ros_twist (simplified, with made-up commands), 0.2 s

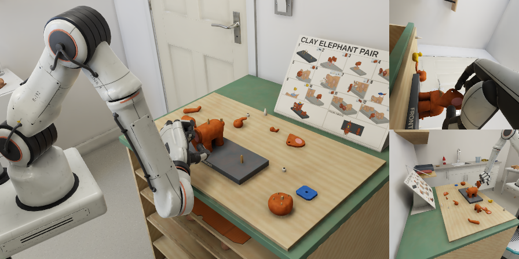R 495 -78 124, 87 40 -28, -21 82 52, 28, tips 23 32 155, 23 100 157, 9 63 90, -14 61 80, -31 60 72. Base. Camera 74 -935 730, 38 77 -52, 86 -50 -11

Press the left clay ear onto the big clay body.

twist: {linear: {x: 0.050, y: -0.008, z: -0.094}, angular: {x: 0.30, y: -0.03, z: -0.29}}
gripper: {position: 0.013}
thumb: {thumb_x: 0.000, thumb_y: 0.000, thumb_z: 0.000}
index: {index_x: 0.000, index_y: 0.000, index_z: 0.000}
middle: {middle_x: 0.000, middle_y: 0.000, middle_z: 0.000}
ring: {ring_x: 0.000, ring_y: 0.000, ring_z: 0.000}
little: {little_x: 0.000, little_y: 0.000, little_z: 0.000}
cmd_vel: {linear: {x: 0.000, y: 0.000}, angular: {z: 0.00}}
